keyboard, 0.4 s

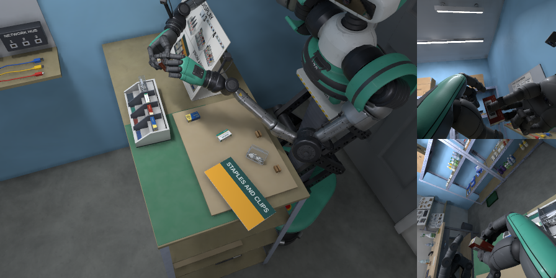R -133 790 851, 23 7 -97, -89 43 -18, 9, tips 15 34 124, 24 57 126, 7 58 125, -10 42 56, -22 42 51. L -120 784 839, -89 29 34, 38 89 24, 56, tips 15 2 124, 15 -95 126, 6 -44 73, -10 -41 64, -22 -40 57. Base. Camera 1926, 2 82 57, 100 -3 0

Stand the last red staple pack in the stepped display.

R> a14 f12 w9 i7 j5 x9 L> d44 f6 s21 k2 e2 l5 ring 0 0 1 little 1 0 1
